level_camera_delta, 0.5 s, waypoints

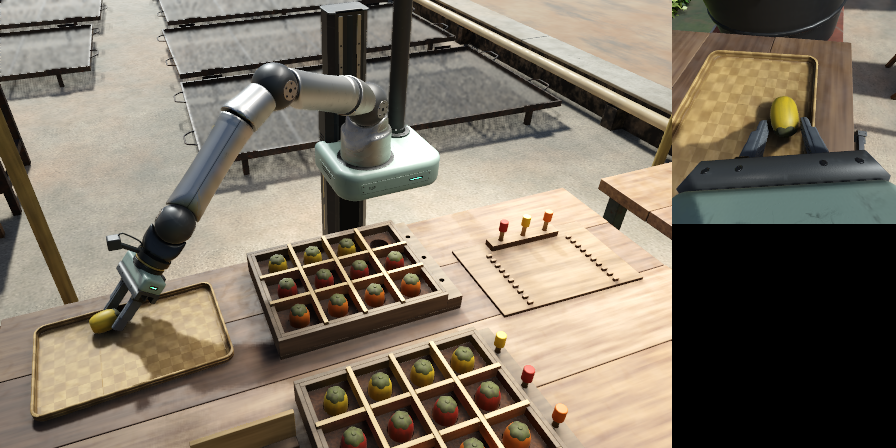R -448 775 755, -57 71 -41, -58 0 81, 46. Base. Camera 802, -1 59 81, 100 1 0

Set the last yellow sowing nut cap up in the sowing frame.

R500500500500500500484 B500500500
